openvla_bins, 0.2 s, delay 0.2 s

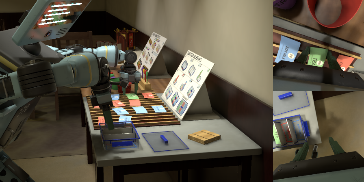R -98 115 1536, 20 94 26, 21 22 -95, 68. L -36 14 2398, 0 97 25, 96 -7 27, 57. Base. Camera 625, 0 -97 -25

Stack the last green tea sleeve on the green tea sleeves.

128 128 128 128 128 128 158 128 108 103 129 140 130 129 128 128 128
